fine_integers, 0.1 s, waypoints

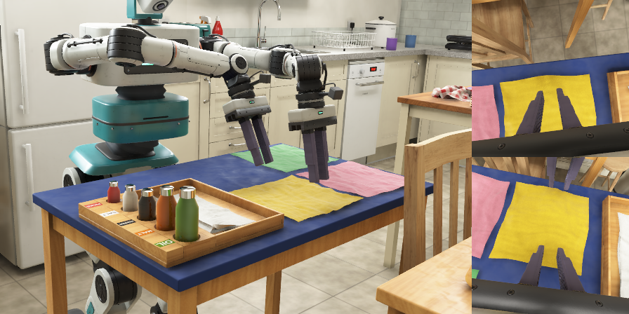R 494 129 84, 47 8 -88, 18 -98 1, 27. L 671 160 82, 22 3 -98, 17 -98 0, 27. Base. Camera 1630 -774 480, -78 56 -26, 57 82 3
49398,12859,8367,-29985,-2675,-7557,2716,67118,16032,8205,-30957,-2700,-3467,2733,0,0,0

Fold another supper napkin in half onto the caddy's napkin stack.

49206,14849,7364,-30056,-2000,-7671,2716,66944,17225,7106,-30989,-2147,-3371,2733,-2,-8,-3
